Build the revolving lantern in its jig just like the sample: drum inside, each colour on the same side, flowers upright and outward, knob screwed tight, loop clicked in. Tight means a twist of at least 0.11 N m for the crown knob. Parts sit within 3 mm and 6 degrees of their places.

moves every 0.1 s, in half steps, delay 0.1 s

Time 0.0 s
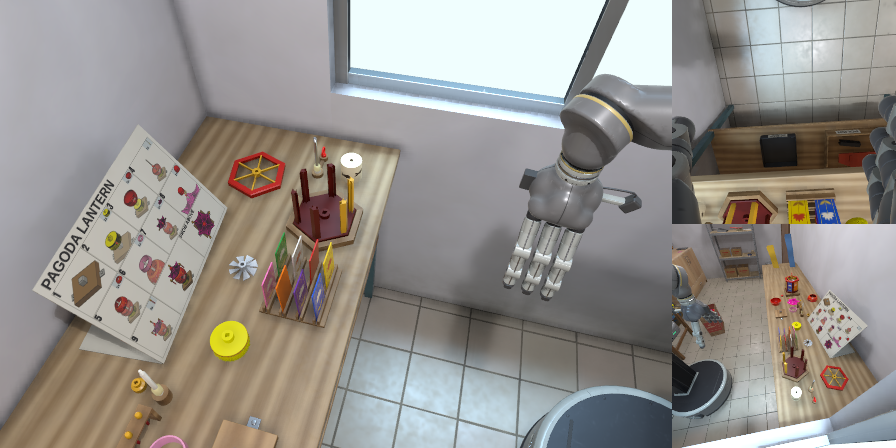C552 R585672369500600500462500408152t500408676i530590678m500590678r470590678e668580321

hold
Ri500503499r500503499
Ri500513494r500513494
Ri500520490r500520490
Ri500528482r500528482
Ri500522485r500522485
Ri500515489r500515489
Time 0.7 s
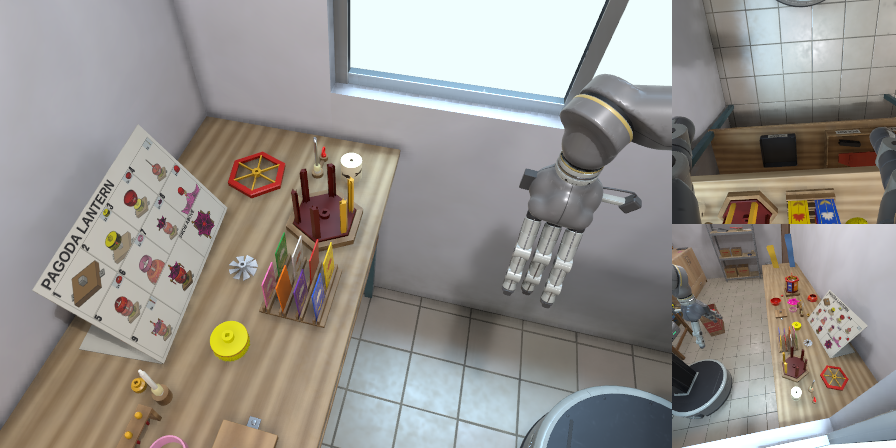C552 R585672369500600500462500408152t500407676i530617663m500590678r470617663e668580321

Ri500508494r500508494
hold
Rt500501500m500499500
R503502508500502500500t500509500m500491500
R507506519500504500500t500512500m500488500
R515512541498510501500t500511500m500489500
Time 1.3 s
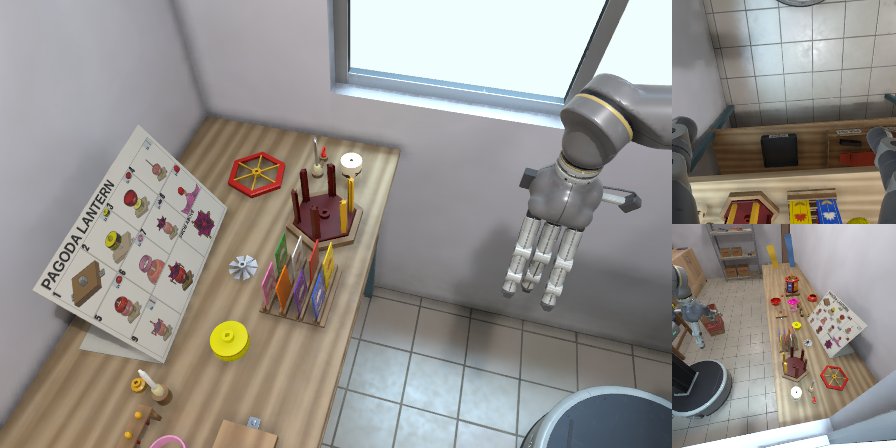C552 R585673371500600500460500408144t500415677i530625657m500582679r470625657e668580322

R522518567496518501500t500509499m500490499
R529524587496522501500t500508499m500489499
R533528599497524503500t500507500m500489500
R537530604497526503500t500507500m500488500
R537530606497526503500t500507500m500487500
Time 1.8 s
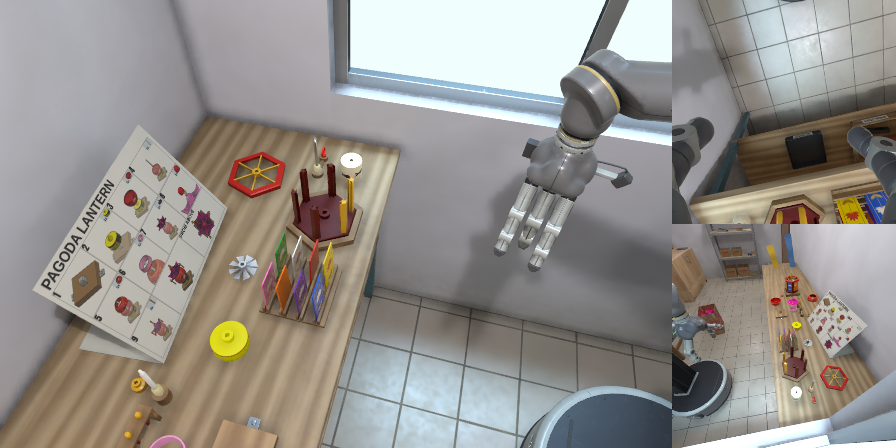C552 R594679395498600496442496419116t500426676i530625657m500566678r470625657e664583331

R536530606499526503500t500507500m500488500
R535528604499528503500t500508500m500488500
R533526599499526503500t500508499m500488500
R531526589499522504500t500509500m500488500
R524520568499516504500t500510500m500488500
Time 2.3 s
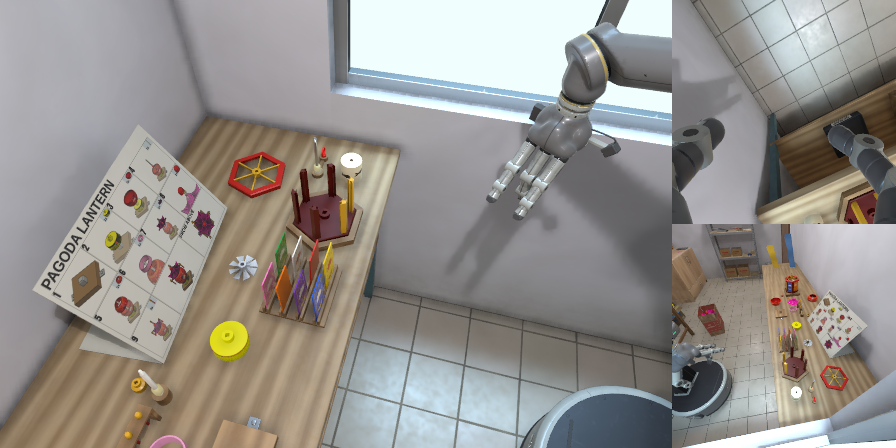C552 R603687422494600494424492435087t500437676i530625657m500547678r470625657e659590347

R515512543501512502500t500510500m500488500
R507506521t500510500m500488500
Rt500510500m500488500
R500498500t500511500m500488500
Rt500512500m500488500
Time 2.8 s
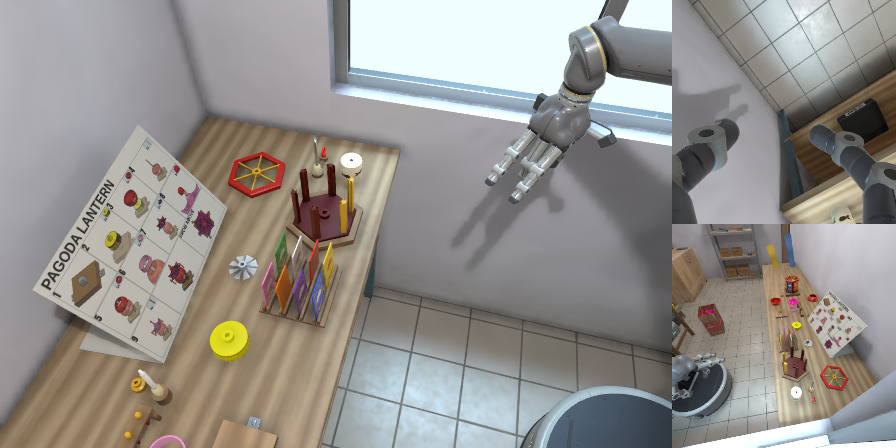C552 R605689428493600495421492439056t500450676i530625657m500530678r470625657e658592350

Rt500512500m500489500
Rt500512500m500495500 B502500500
Rt500512500m500496500 B508500500
Rt500513500 B517500500
Rt500513500 B525500500
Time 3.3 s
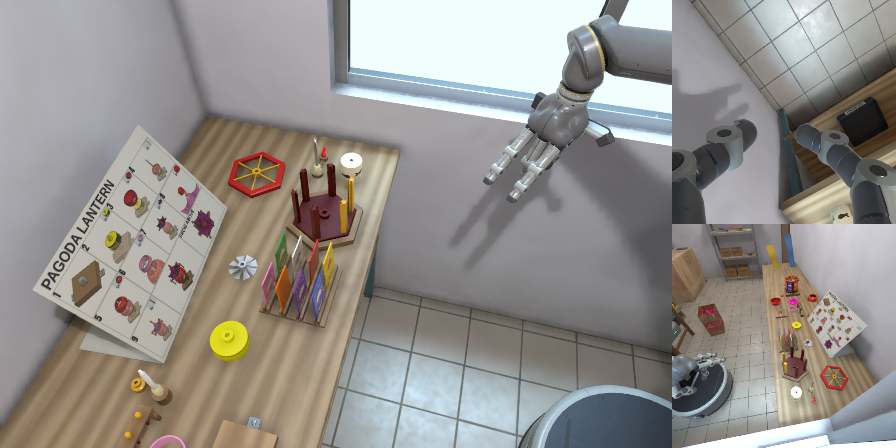C552 R603688429493600495421492439031t500465676i530625657m500520678r470625657e657592351

Rt500506500m500498500 B533500500
Rt500505498i500498502m500490497r500498502 B541500500
Rt500504500i500499500m500500499r500499500 B548500500
Rt500506499i500499501m500495498r500499501 B555500500
Rt500511497i500496503m500489495r500496503 B559500500
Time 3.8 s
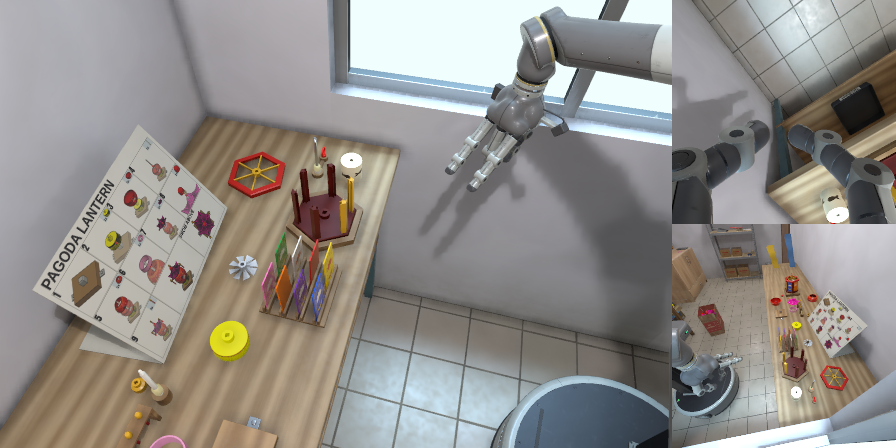C552 R580689439493600495421492439015t500477676i530622660m500515677r470622660e633592361

Rt500501500i500503497m500502501r500503497 B563500500
Rt500500501i500504496m500507503r500504496 B566500500
Ri500505496m500510504r500505496 B569500500
Ri500505496r500505496 B569500501
Ri500505496r500505496 B569500501
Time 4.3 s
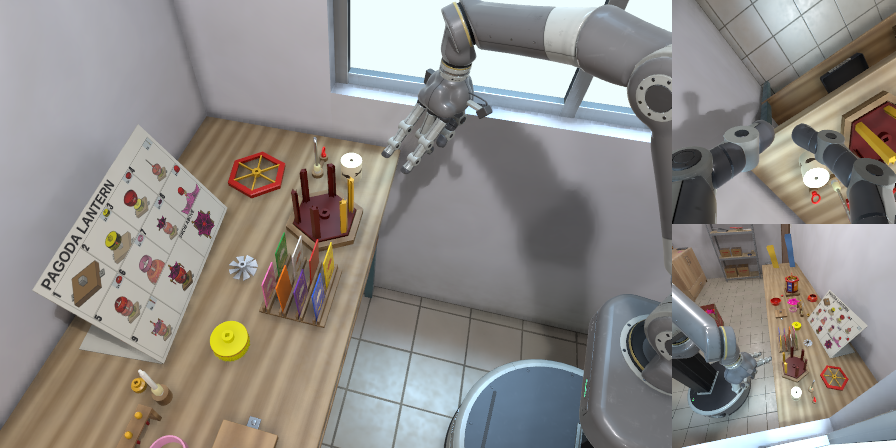C552 R546689453493600495421492439016t500479676i530623659m500518678r470623659e599592375

Ri500502498r500502498 B567500500
B565500500
B561500500
B556500500
B550500500
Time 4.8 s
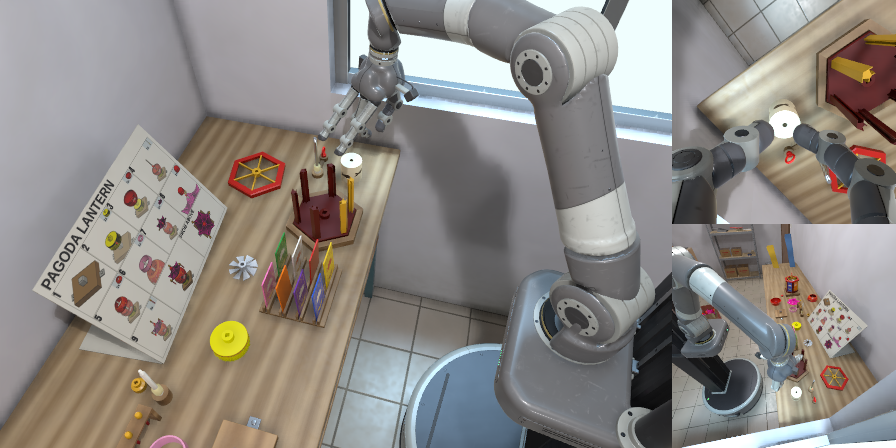C552 R514689466494600495421492439016t500479676i530625657m500518678r470625657e567592388

B544500500
B537500500
B529500500
B520500500
B511500500
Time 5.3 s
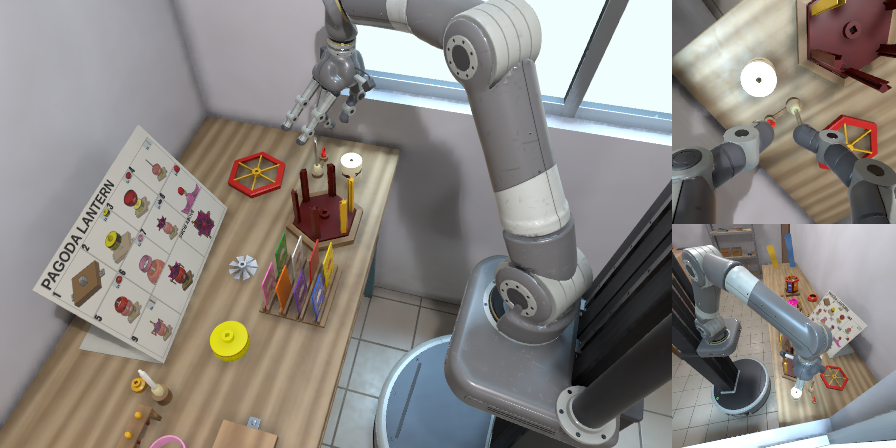C552 R496689473494600495421492439016t500479676i530625657m500518678r470625657e550592395

hold
hold
R498502501500508500500
R492506501500518500500
R484510502500532500500
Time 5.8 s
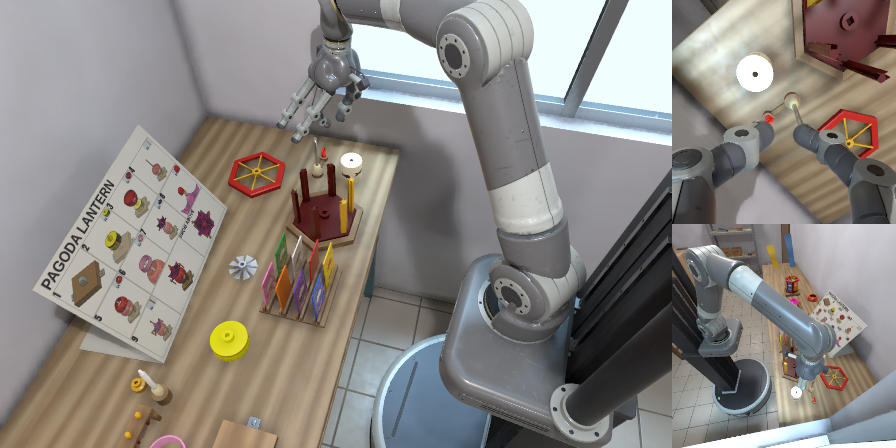C552 R495689474493600495417492445016t500479676i530625657m500518678r470625657e548593396

R479514501500548500500
R472520504500566500500
R466526506500574500500
R468524505501570502500
R472518504501562502500
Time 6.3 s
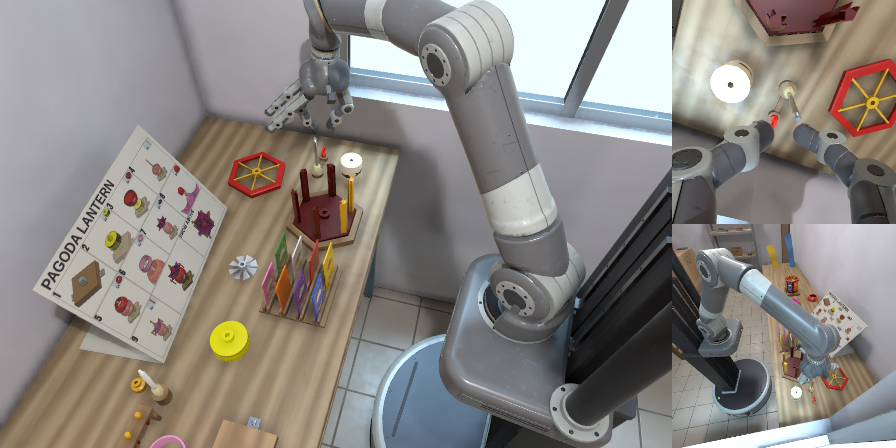C552 R487695475492600500400492501016t500479676i530625657m500518678r470625657e542595395

R480516503500548500500
R485516501502530499500
R494524500503514501500
R500532500501504502500
R500538500
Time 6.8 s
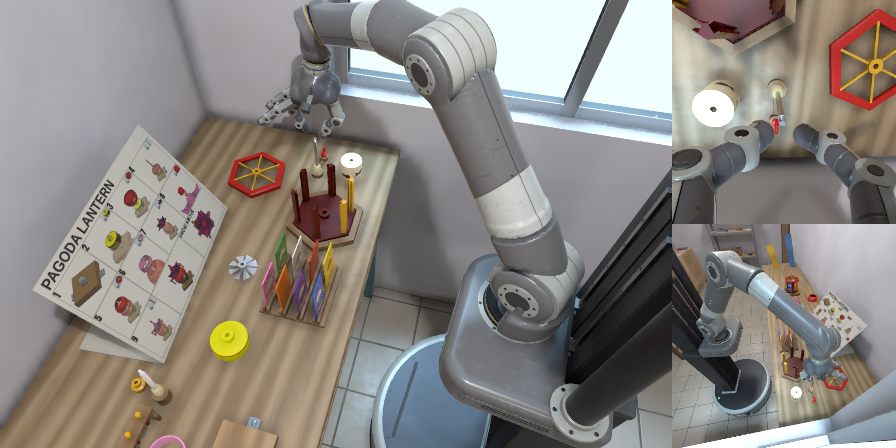C552 R484701475492600502404491527016t500479676i530625657m500518678r470625657e537597395

R500536500500500500500
R500528500
R500522500t500505500m500496500
R502514499m500495500
Rt500505500m500495500
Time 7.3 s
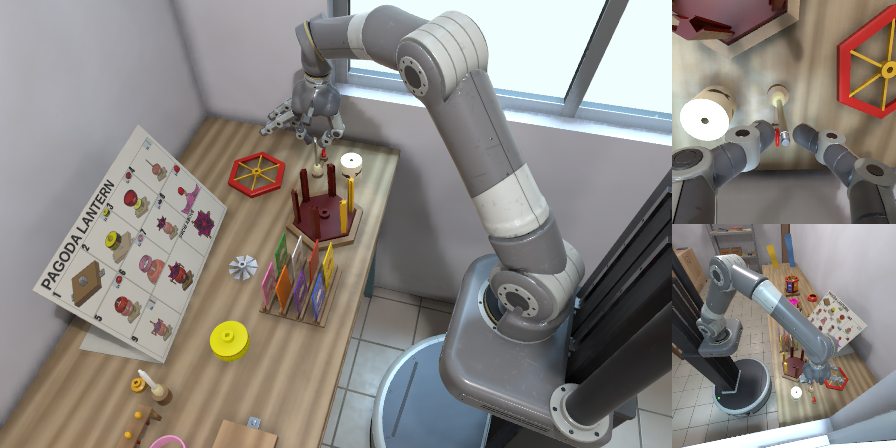C552 R484709476492600502404492527011t500482676i530625657m500516678r470625657e536599397

R500498500t500505500m500495500
Rt500505500m500495500
Rt500503500m500499500
R500500500t500505498i500498502m500491496r500498502
Rt500509495i500493506m500483492r500493506
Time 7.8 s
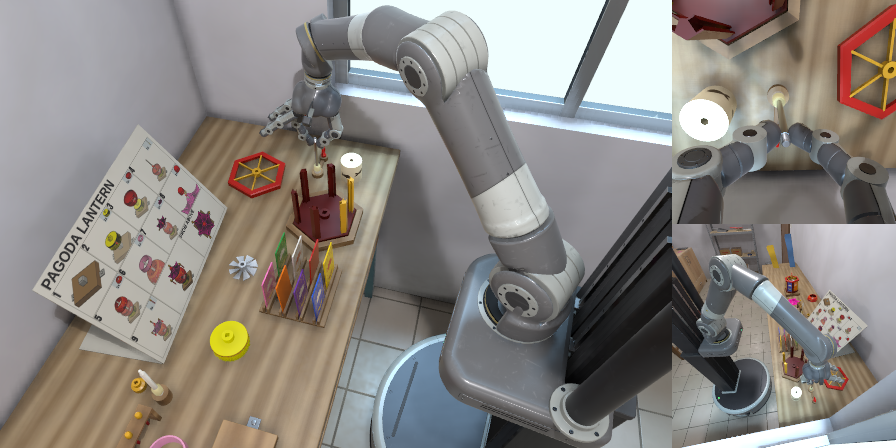C552 R484708476492600502404491527004t500485676i530625657m500513679r470625657e536599397

Rt500514493m500477488
Ri500493506m500478489r500493506
Ri500492506r500492506
Ri500492506m500478490r500492506
Ri500492506r500492506
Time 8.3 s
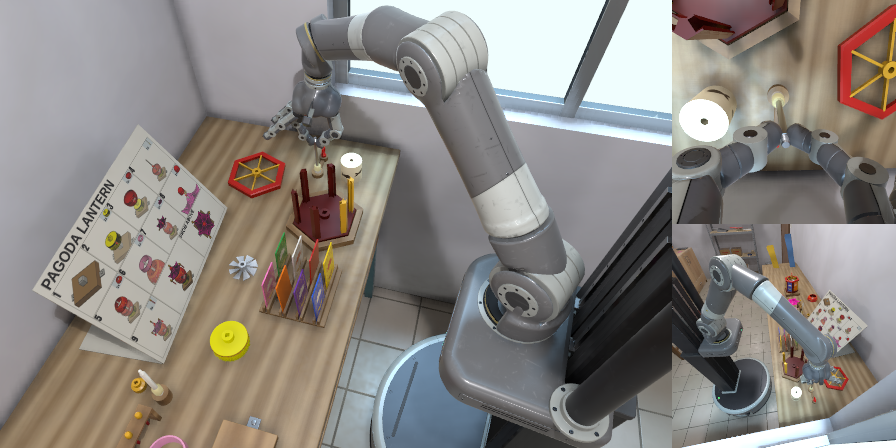C552 R484709476492600502404491527002t500486675i530613666m500512678r470613666e536599397

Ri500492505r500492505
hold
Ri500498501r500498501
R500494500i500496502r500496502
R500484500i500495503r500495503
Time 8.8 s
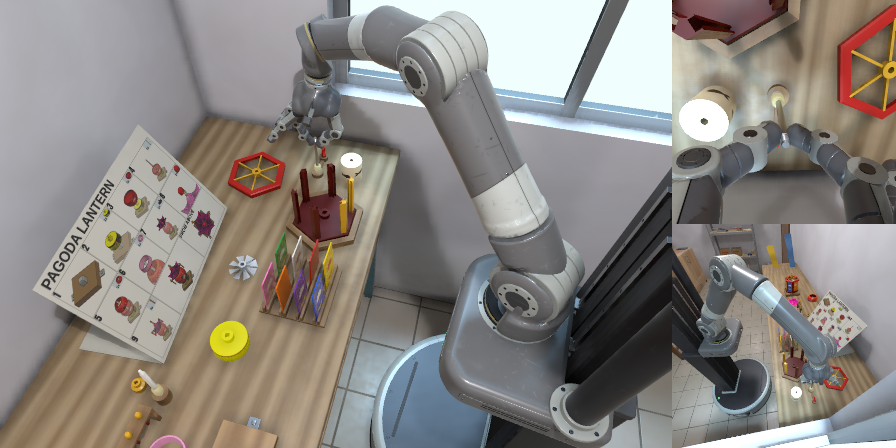C552 R484708476492600502404491527002t500486675i530606671m500512678r470606671e536599397

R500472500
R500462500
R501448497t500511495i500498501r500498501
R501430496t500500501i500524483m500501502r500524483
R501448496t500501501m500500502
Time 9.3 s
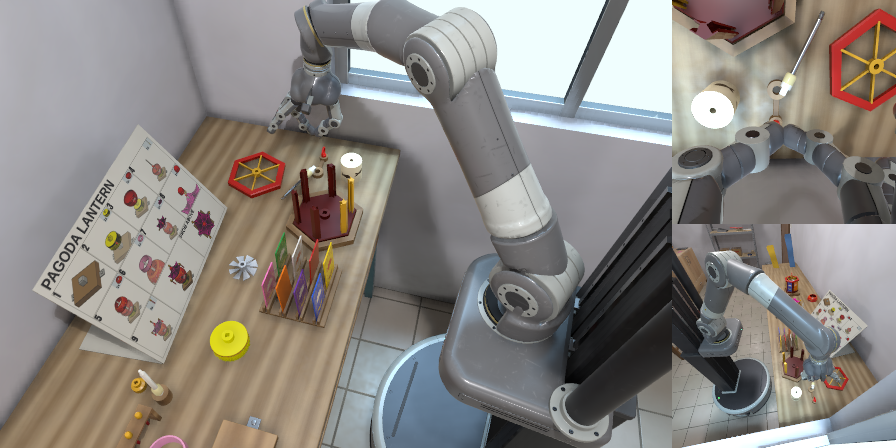C552 R484695475491600503404491527000t500489674i530604672m500507676r470604672e539596393

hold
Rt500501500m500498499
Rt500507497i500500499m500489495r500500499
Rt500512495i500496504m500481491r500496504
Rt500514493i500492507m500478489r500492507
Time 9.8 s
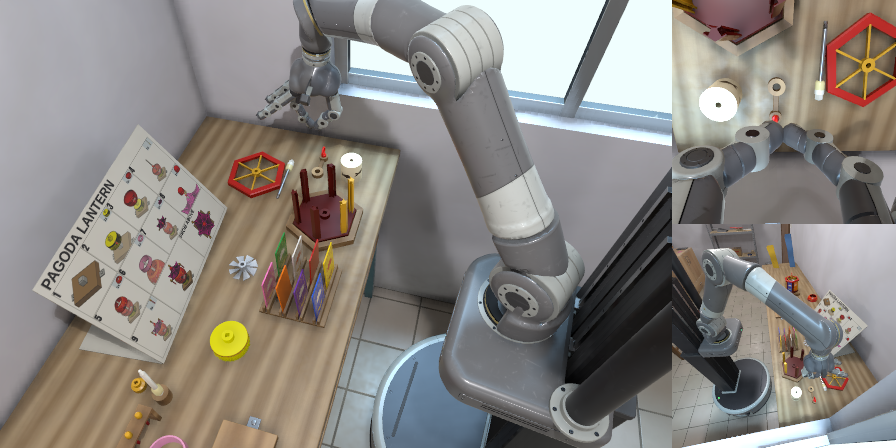C552 R484693475492600502404491527000t500489675i530620661m500507677r470620661e539595393

R496502499t500513494i500495504m500481490r500495504
R487510500502498499500t500503497i500499501m500493495r500499501
R472522499504496499500t500489500i500506495m500511500r500506495
R447540500505494496500t500484501i500507494m500520501r500507494
R427554498507492495500t500483501m500520502
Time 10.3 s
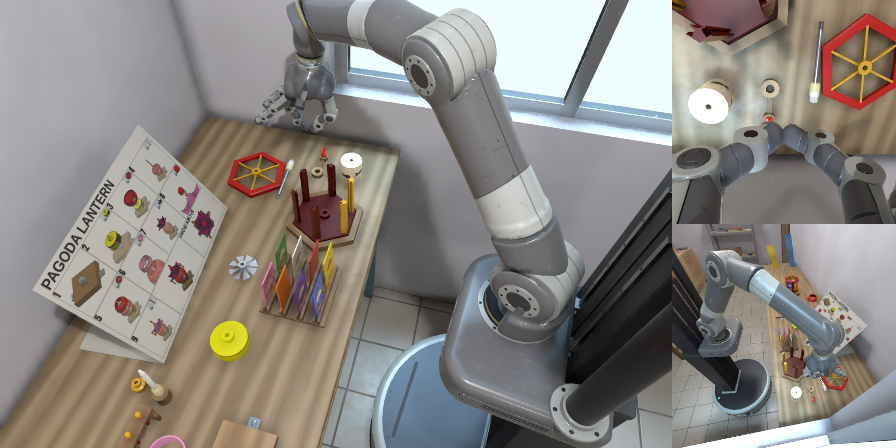C552 R477698475493600504403492524008t500482675i530620661m500514677r470620661e535599394

R413566499511490494500i500505496r500505496
R406570497513490495500
R401572497511490496500
R406570497511490496500
R417562500512490498500
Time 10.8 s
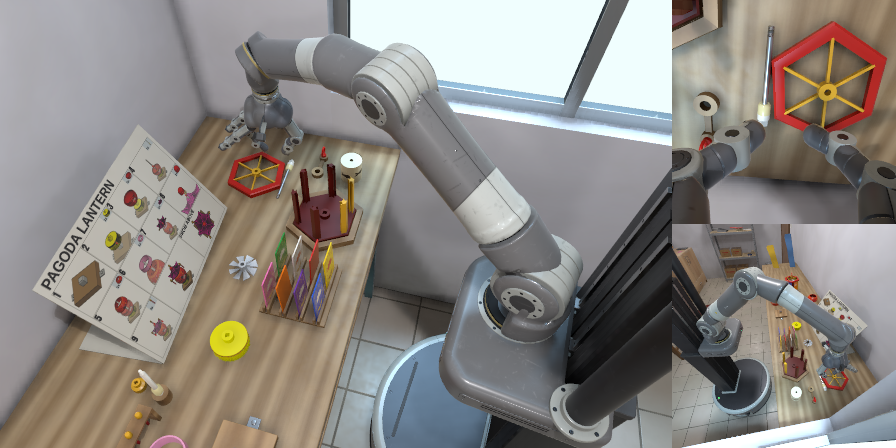C552 R455715475498599512401496515033t500471676i530624657m500528678r470624657e520611397

R434554498510490499500
R460552500506494500500
R481548500
R494536500
R498522501t500505500m500494500
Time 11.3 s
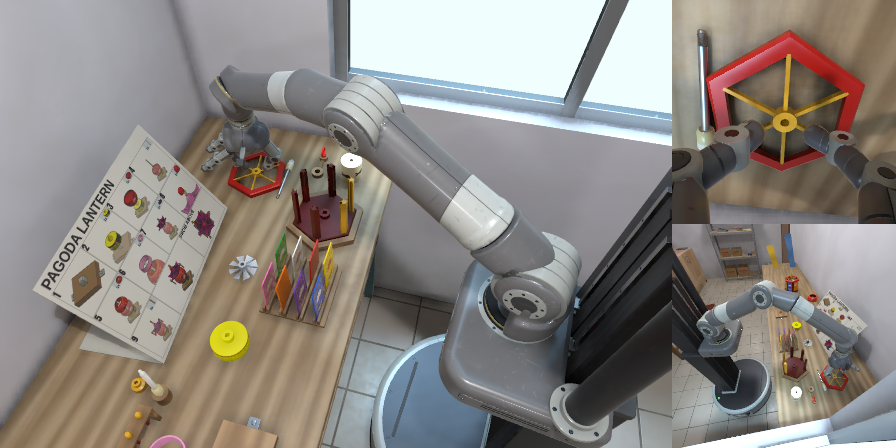C552 R442730475499599517401497510034t500471676i530625657m500528678r470625657e509626399

R500512500
R499506503m500494500
R496500508t500505500m500495500
R491500518t500502500i500499501m500496499r500499501
R485500529t500505499i500496503m500491497r500496503
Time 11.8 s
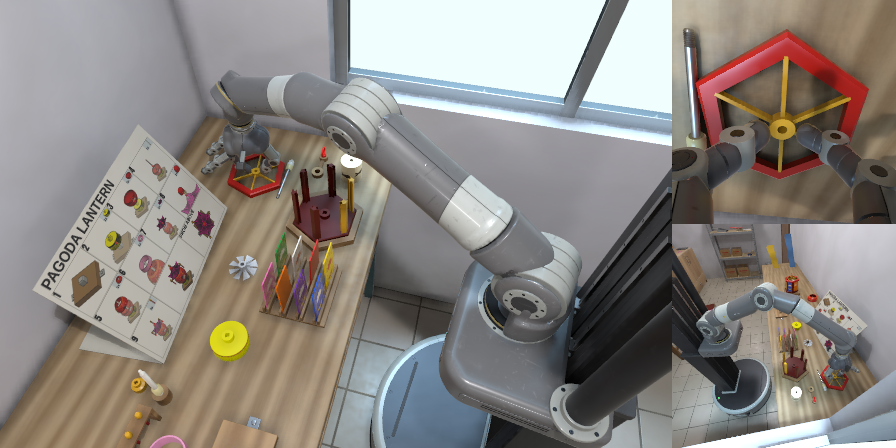C552 R441732477498599517401497510020t500476676i530625657m500520678r470625657e508629400

R482500534t500506499i500493506m500491497r500493506
R484500527t500504499i500493506m500494498r500493506
R490500519t500502499i500497503m500497499r500497503
Rt500500499i500502498m500499500r500502498
R499496503t500498500i500504496m500502500r500504496
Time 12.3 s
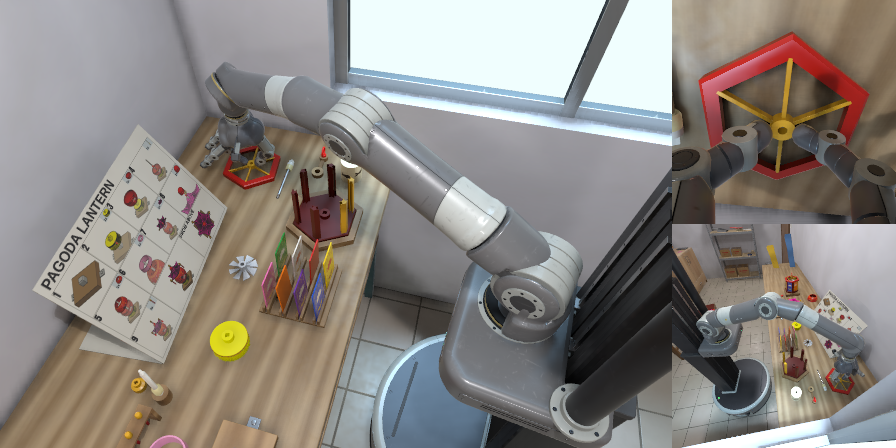C552 R438732483499599517401497510017t500477676i530619662m500518677r470619662e507637405

R500488500t500497500m500503500
R500478500t500501500i500507494m500499500r500507494
R500468500t500504499i500504496m500494499r500504496
R502464495504500499500t500500501i500504496m500501500r500504496
R512474481508502499500t500501500i500504496m500500501r500504496
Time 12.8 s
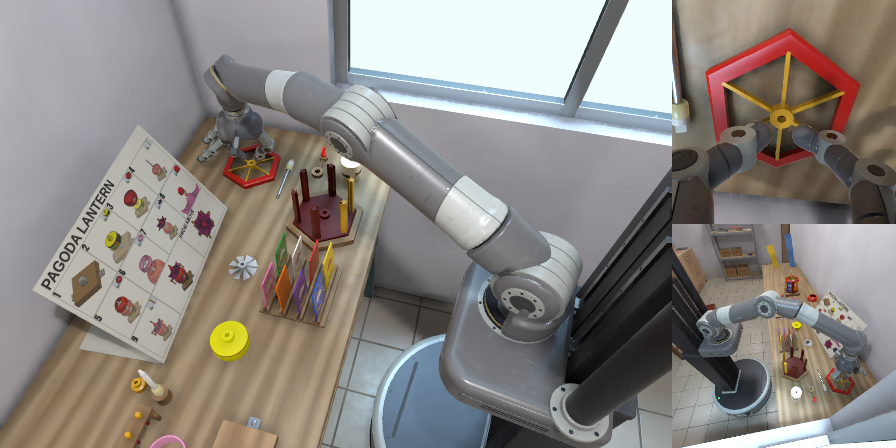C552 R438726483499598518401497510015t500478675i530618662m500516677r470618662e508633403

R522486467515506499500t500503499i500505496m500497499r500505496
R534494452520508497500t500501500i500507494m500501501r500507494
R543502442524510496500t500503499i500505496m500496499r500505496
R549506434528512494500t500501501i500504496m500503501r500504496
R554506426531514493500e498450393
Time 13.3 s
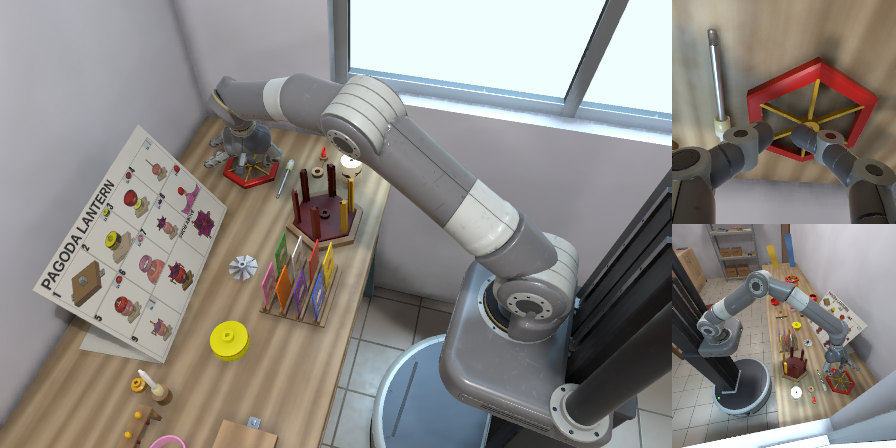C552 R448725470503593537402496517013t500479675i530623659m500516677r470623659e509615382

R550506431531512491500e498466403
R540508445525508493500i500501499r500501499e491488416
R524514466515506495500
R513520483507504495500
R507516495503502497500
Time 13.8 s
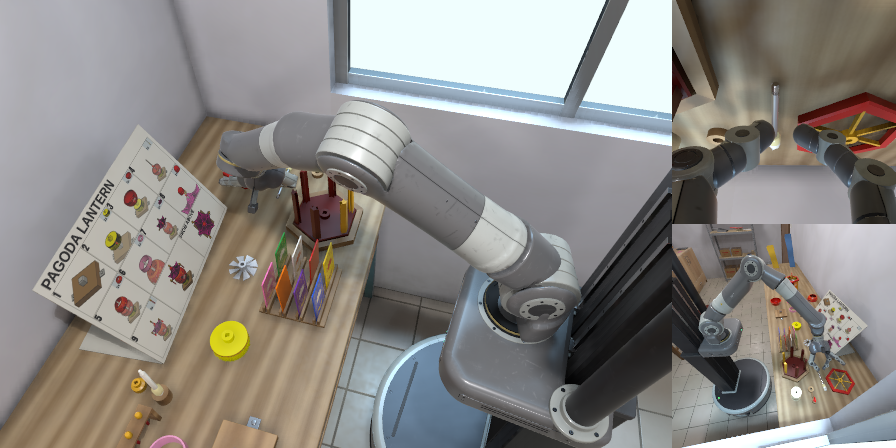C552 R457727458509584553403496524015t500480676i530625657m500518678r470625657e507611364

R501508497
hold
hold
R501512504497500499500
R505524502495500498500
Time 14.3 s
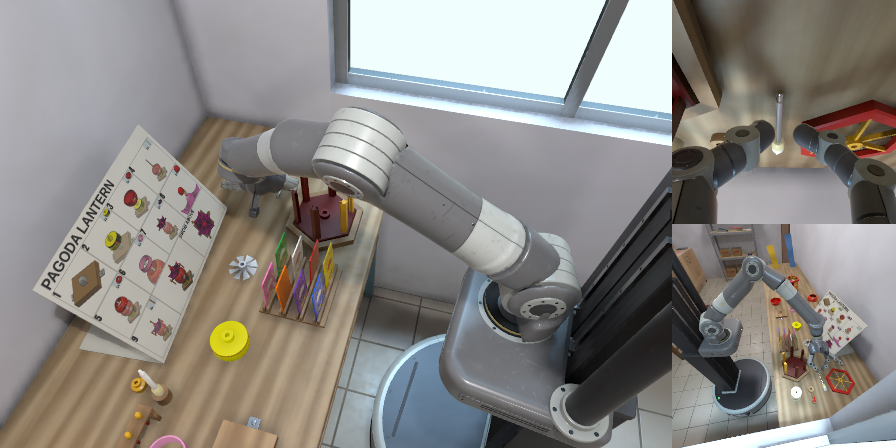C552 R457729457510584553403497524015t500480676i530625657m500518678r470625657e506612364

R505528502495500498500
R503524501496500499500
R503520501
R501516502
R499514498t500504500m500496500
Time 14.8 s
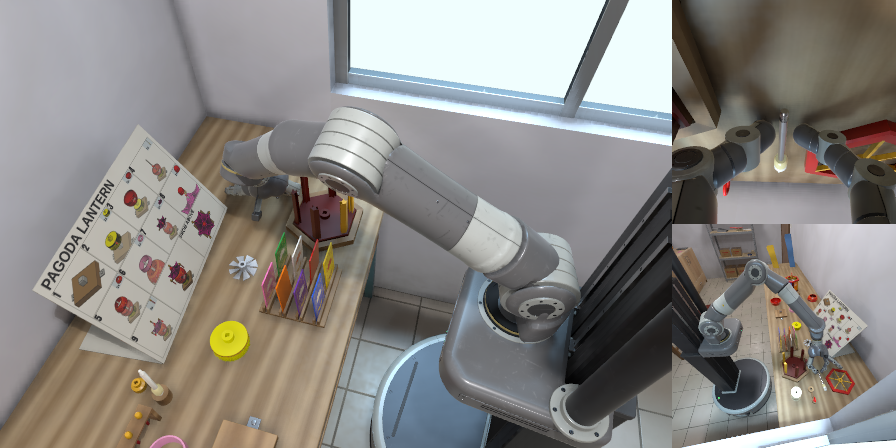C552 R458734458511586550403499524015t500480676i530625657m500518678r470625657e504615367

Rt500504500m500495500
Rm500495500
Rt500504500m500495500
Rt500504500m500495500
Rt500504500m500495500
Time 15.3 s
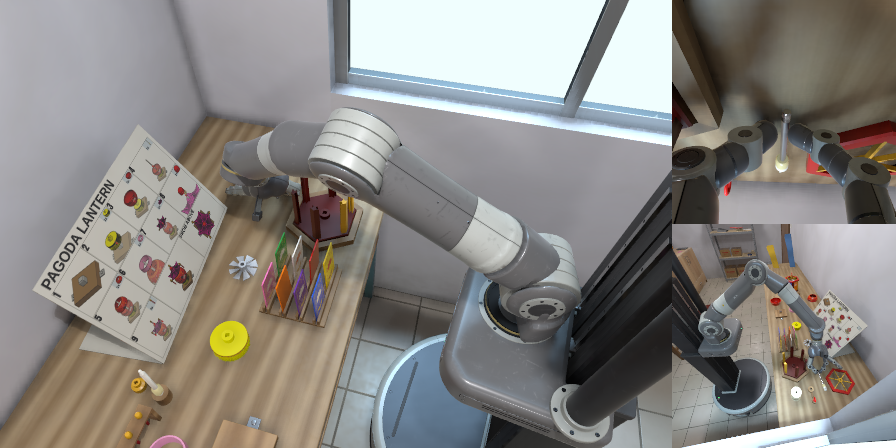C552 R459734458512586550403499524006t500482676i530625657m500512678r470625657e504615367

Rt500505500m500495500
Rm500496500
Rt500505500
Rt500506500m500501500
Rm500501500
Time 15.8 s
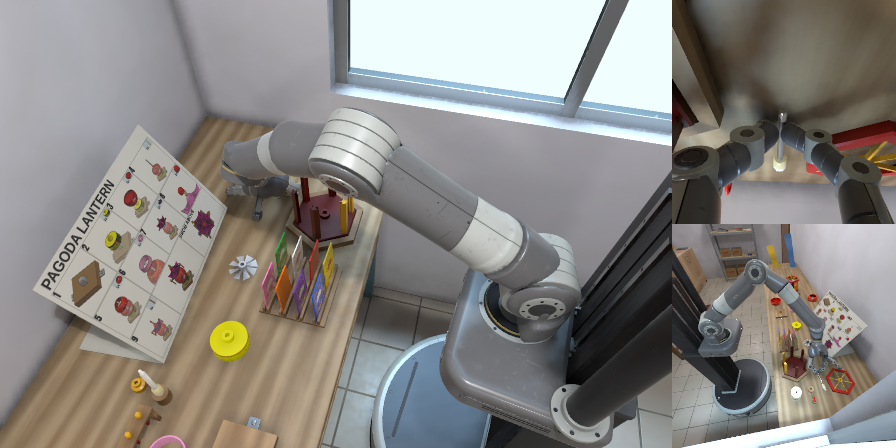C552 R459734458512586550403500524000t500484677i530625657m500507678r470625657e504615367

Rt500507499
Rt500503499m500499500
Rt500505498i500498502m500494498r500498502
Rt500508497i500493506m500489496r500493506
Rt500509496i500493506m500488494r500493506
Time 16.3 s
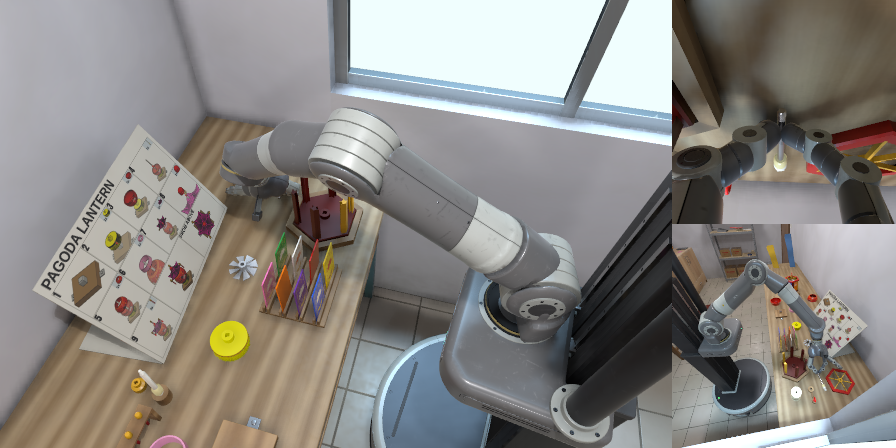C552 R459734458512586550403499524000t500486676i530623658m500505677r470623658e504615367

Rt500507498i500493506m500493497r500493506
R497506499t500504498i500497502m500497498r500497502
R497494499t500499500i500503498m500505501r500503498
R498482501t500495500i500507494m500512501r500507494
R500474500t500499500i500507494m500507501r500507494
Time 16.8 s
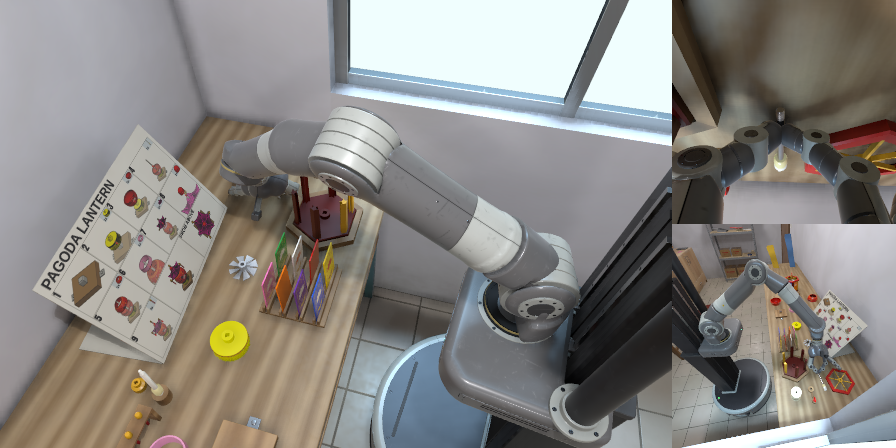C552 R458733458511586550403499524000t500486675i530621660m500507677r470621660e505614367

R504472511492500503500t500492501m500512501
R507474525485500505500t500490501i500504496m500512501r500504496
R512478547473500507500e536482578
R518484562462500511500t500494500e538494601
R520490574456500513500i500503497r500503497e537512610
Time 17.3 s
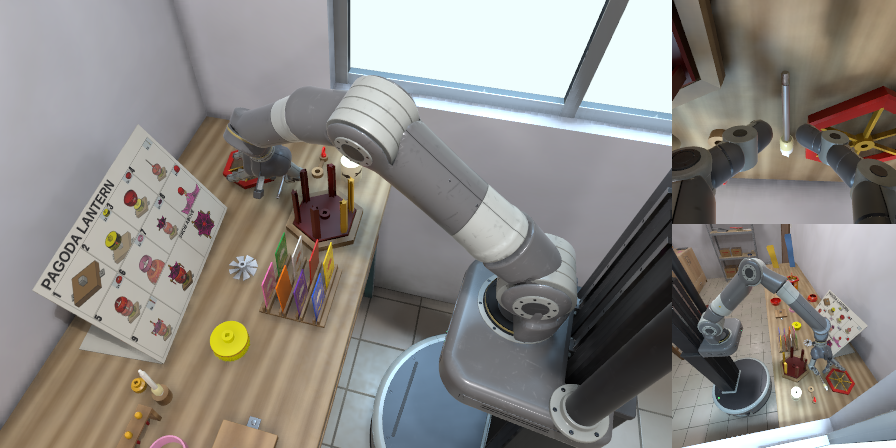C552 R461727466507594533403498524023t500476676i530621660m500522678r470621660e513609382

R519498578452498515500e528536615
R516502569457498515500e520548605
R511504549470500511500
R507502527484500508500i500503497r500503497
R501502510493500505500
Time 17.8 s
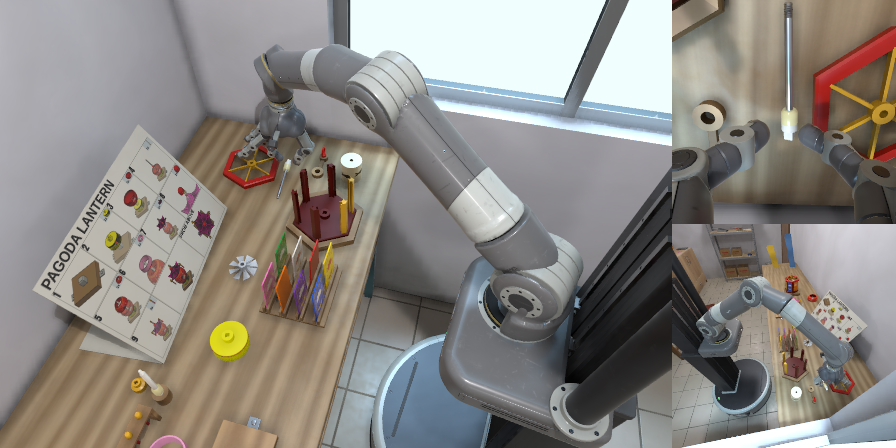C552 R464727480496600502403496524025t500475676i530620661m500523678r470620661e519619404

hold
Ri500503497r500503497
hold
R499502498500498500500i500503497r500503497
R497510497500494500500i500507494r500507494
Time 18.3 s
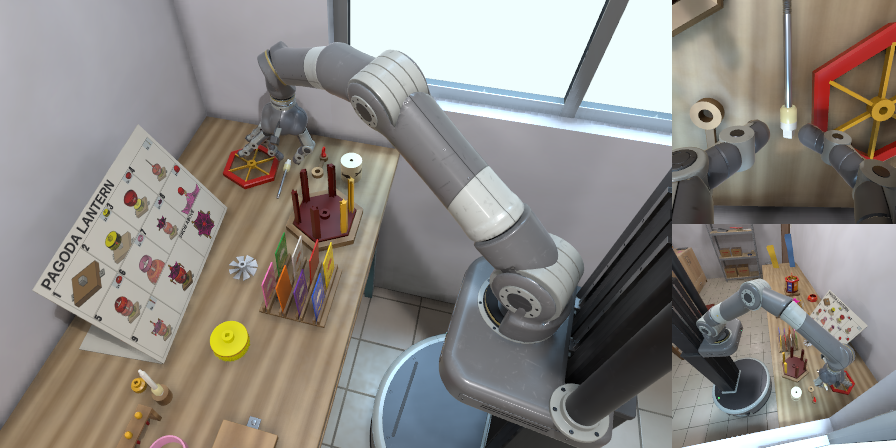C552 R464727481496600501403496524025t500475676i530618663m500523678r470618663e519619405

R495518498499490498500i500507494r500507494
R495522498499490498500
R497522499
R500518500500498500500
R498512501t500494500m500505500
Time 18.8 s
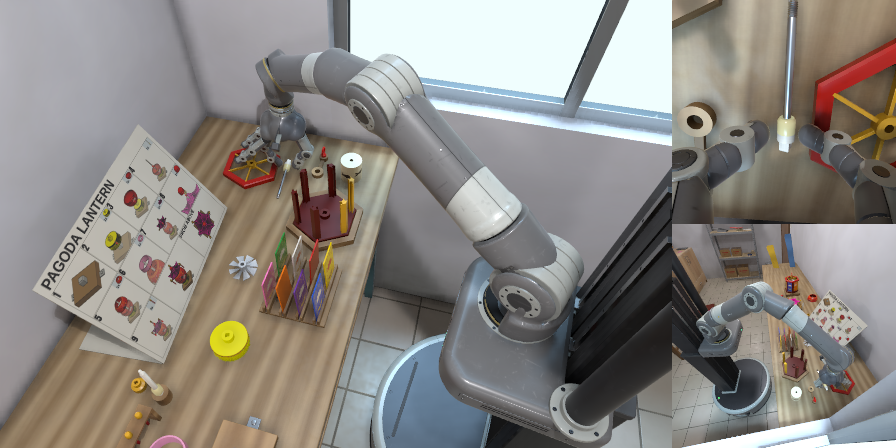C552 R463733480497600500402497518025t500475676i530624657m500523678r470624657e518622407

R494506502
R492502501m500506500
R492500501
R494502500m500501500
R498504501
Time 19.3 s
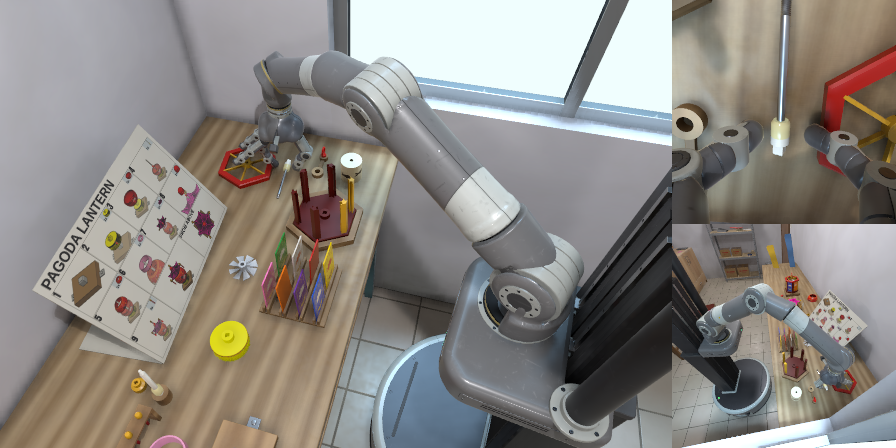C552 R461733480497600501402497517036t500469676i530625657m500529678r470625657e517624407

R504506499t500505500m500495500
R506504498t500501500m500498500
R506502500t500505499i500499501m500494498r500499501
Rt500508498i500495504m500490497r500495504
Rt500509497i500490508m500488496r500490508
